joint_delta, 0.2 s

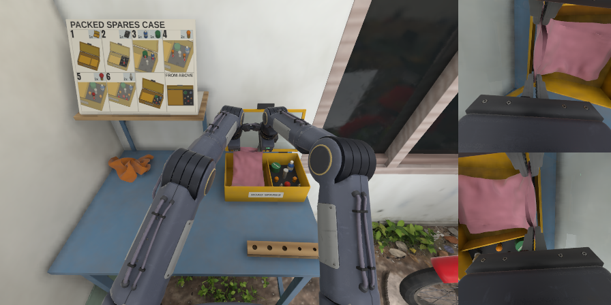R joints -12 54 -8 54 -13 53 -80, 708 -137 146, 37 9 -93, 93 0 37, 3. L joints -33 69 -31 38 8 60 -73, 709 -27 149, 37 -8 -93, -93 0 -37, 5. Torso joints 475. Base. Head 0 41. Camera 59 -1 697, 75 0 -66, 0 -100 0

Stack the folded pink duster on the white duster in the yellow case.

R502499499517498483502502 L497498501522499481500499 B500500500
